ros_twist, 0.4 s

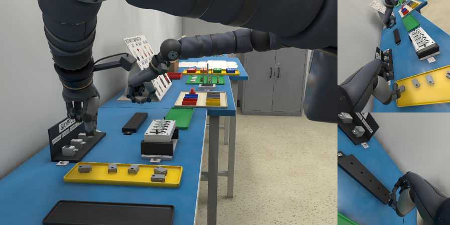R 695 -262 53, 13 -21 -97, 92 39 4, 0, tips 18 37 106, 19 52 108, 7 44 65, -10 41 58, -22 41 52. L 557 167 89, 0 0 -100, -56 83 0, 10, tips 18 -29 107, 17 -65 108, 6 -44 74, -10 -41 66, -21 -39 59. Base. Camera 73 739 331, 44 -86 -26, -89 -45 -1

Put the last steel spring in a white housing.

right_twist: {linear: {x: -0.148, y: 0.143, z: 0.095}, angular: {x: 0.15, y: -0.39, z: -0.04}}
right_gripper: {position: 0.000}
right_thumb: {thumb_x: 0.000, thumb_y: 0.000, thumb_z: 0.000}
right_index: {index_x: 0.000, index_y: 0.000, index_z: 0.000}
right_middle: {middle_x: 0.000, middle_y: 0.000, middle_z: 0.000}
right_ring: {ring_x: 0.000, ring_y: 0.000, ring_z: 0.000}
right_little: {little_x: 0.000, little_y: 0.000, little_z: 0.000}
left_twist: {linear: {x: 0.000, y: 0.000, z: 0.000}, angular: {x: 0.00, y: 0.00, z: 0.00}}
left_gripper: {position: 0.011}
left_thumb: {thumb_x: 0.000, thumb_y: 0.000, thumb_z: 0.000}
left_index: {index_x: 0.000, index_y: 0.000, index_z: 0.000}
left_middle: {middle_x: 0.000, middle_y: 0.000, middle_z: 0.000}
left_ring: {ring_x: 0.000, ring_y: 0.000, ring_z: 0.000}
left_little: {little_x: 0.000, little_y: 0.000, little_z: 0.000}
cmd_vel: {linear: {x: 0.000, y: 0.000}, angular: {z: 0.000}}
